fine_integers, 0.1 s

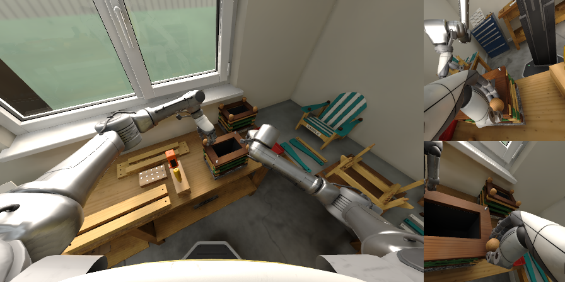R 614 -203 189, 1 1 -100, 100 -8 0, 27, tips 15 29 134, 25 72 135, 7 72 135, -11 69 131. L 653 32 192, 1 -1 -100, 65 76 0, 27, tips 15 -28 134, 25 -72 136, 7 -72 136, -11 -67 132. Base. Head 0 49. Camera 136 -1 786, 66 0 -75, 0 -100 0
61366,-20254,18877,-23027,-21355,-130,2719,1496,2860,13407,2492,7188,13526,653,7211,13481,-1107,6853,13142,65272,3202,19209,10938,29364,-103,2740,1487,-2833,13447,2509,-7192,13567,666,-7193,13563,-1125,-6695,13153,0,0,0,-13,8484

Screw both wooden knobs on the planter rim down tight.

61370,-20245,18901,-19310,-24824,-25,2778,1522,3030,13321,2489,7297,13524,653,7407,13482,-1107,7049,13142,65169,3141,19266,6083,30777,-7,2787,1525,-2942,13413,2504,-7264,13563,666,-7335,13563,-1125,-6893,13154,10,-1,0,-40,8484
